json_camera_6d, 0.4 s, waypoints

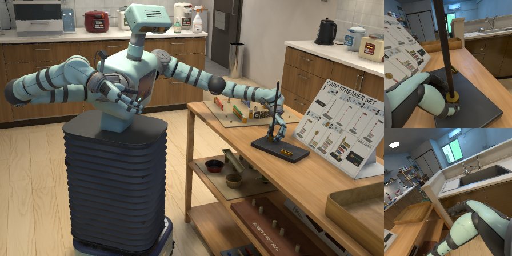R -164 -84 1187, 84 25 48, 28 57 -78, 81, tips 13 -10 103, 18 89 104, 3 90 105. L 350 43 1718, -47 88 -6, -67 -31 67, 19, tips 14 -22 105, 20 -54 105, 6 -54 105. Base. Camera 732, 3 -92 -39
{"right": {"position": [-0.164, -0.084, 1.187], "rotation": [0.472, -0.783, -0.405, 0.275, 0.567, -0.776], "gripper": 0.081, "thumb": [0.013, -0.010, 0.103], "index": [0.018, 0.089, 0.104], "middle": [0.003, 0.090, 0.105]}, "left": {"position": [0.350, 0.043, 1.718], "rotation": [-0.572, -0.354, -0.740, -0.673, -0.315, 0.670], "gripper": 0.019, "thumb": [0.014, -0.022, 0.105], "index": [0.020, -0.054, 0.105], "middle": [0.006, -0.054, 0.105]}, "base": [0.000, 0.000, 0.000]}

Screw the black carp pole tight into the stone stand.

{"right": {"position": [-0.164, -0.085, 1.188], "rotation": [0.471, -0.784, -0.404, 0.276, 0.566, -0.777], "gripper": 0.081, "thumb": [0.013, -0.010, 0.103], "index": [0.018, 0.089, 0.104], "middle": [0.003, 0.090, 0.105]}, "left": {"position": [0.350, 0.042, 1.720], "rotation": [-0.433, -0.295, -0.852, -0.826, -0.248, 0.506], "gripper": 0.024, "thumb": [0.014, -0.021, 0.105], "index": [0.020, -0.057, 0.106], "middle": [0.006, -0.058, 0.105]}, "base": [0.000, 0.000, 0.000]}
